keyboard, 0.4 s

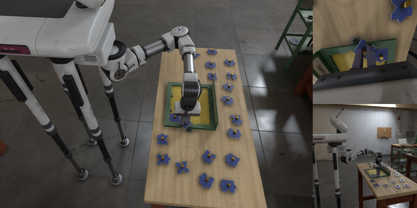R 132 869 588, 0 100 0, -100 0 2, 11. Base. Camera 916, 0 78 62, 100 0 0

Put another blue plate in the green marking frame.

> d4 w29 e36 x11
